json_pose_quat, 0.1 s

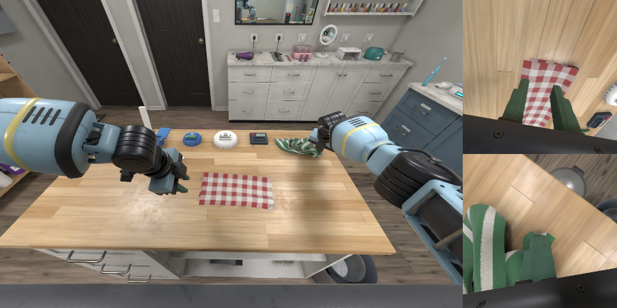R 699 -412 867, 27 -25 -93, -66 -75 1, 0. L 436 145 980, 26 -21 -94, 96 0 27, 30. Base. Head 0 45. Camera 149 1 1395, 71 0 -71, 0 -100 0
{"right": {"position": [0.699, -0.412, 0.867], "rotation": [0.069, 0.919, -0.345, 0.175], "gripper": 0.000}, "left": {"position": [0.436, 0.145, 0.980], "rotation": [0.167, 0.708, 0.686, 0.021], "gripper": 0.030}, "base": [0.000, 0.000, 0.000], "head": [0.001, 0.785]}

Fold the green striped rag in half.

{"right": {"position": [0.676, -0.411, 0.861], "rotation": [0.057, 0.921, -0.355, 0.147]}, "left": {"position": [0.437, 0.144, 0.980], "rotation": [0.166, 0.708, 0.686, 0.021]}}
